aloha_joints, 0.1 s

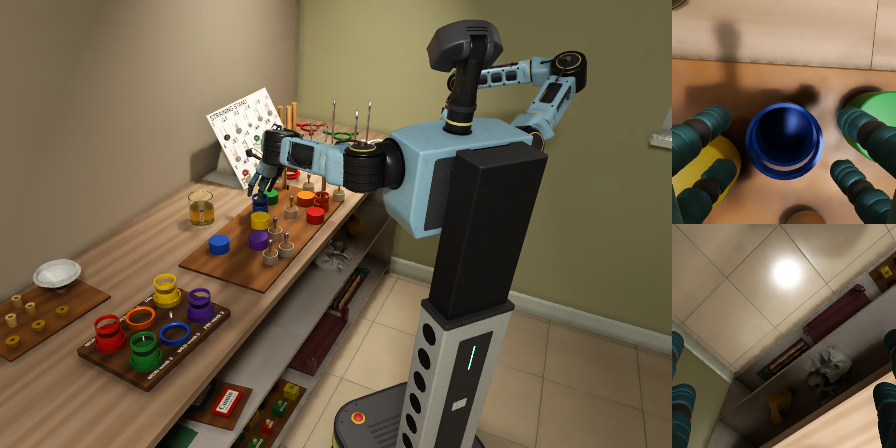R joints -23 126 28 122 119 -73 -46, 394 -264 284, 0 0 -100, 0 100 0, 112, tips 19 -66 131, 19 66 131, -19 66 131, -19 -66 131. L joints 83 28 -102 53 -105 68 -13, 651 289 97, 23 23 -95, 71 -71 -1, 60, tips 18 38 131, 19 -38 131, -19 -38 131, -19 38 131. Torso joints 742. Base. Camera -860 782 927, 76 -40 -51, -43 -90 6
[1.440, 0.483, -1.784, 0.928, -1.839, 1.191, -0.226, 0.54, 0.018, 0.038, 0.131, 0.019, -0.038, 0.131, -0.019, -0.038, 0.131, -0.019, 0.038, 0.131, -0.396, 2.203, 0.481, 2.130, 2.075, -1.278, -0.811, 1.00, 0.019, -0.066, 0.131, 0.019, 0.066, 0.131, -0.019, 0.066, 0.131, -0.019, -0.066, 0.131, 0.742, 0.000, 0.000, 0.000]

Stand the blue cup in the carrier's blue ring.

[1.390, 0.451, -1.791, 0.871, -1.849, 1.142, -0.230, 0.46, 0.018, 0.033, 0.131, 0.019, -0.034, 0.131, -0.019, -0.034, 0.131, -0.019, 0.034, 0.131, -0.397, 2.203, 0.481, 2.129, 2.075, -1.278, -0.811, 1.00, 0.019, -0.066, 0.131, 0.019, 0.066, 0.131, -0.019, 0.066, 0.131, -0.019, -0.066, 0.131, 0.742, 0.000, 0.000, 0.000]
